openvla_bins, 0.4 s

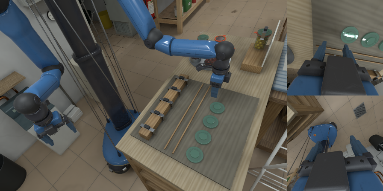R -354 175 735, 19 66 73, -84 49 -23, 94. L 352 -26 815, 18 66 73, -52 70 -50, 56. Base. Camera 719, -19 -66 -73

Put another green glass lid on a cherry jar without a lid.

128 128 128 128 128 128 255 128 169 113 132 142 144 152 128 128 128
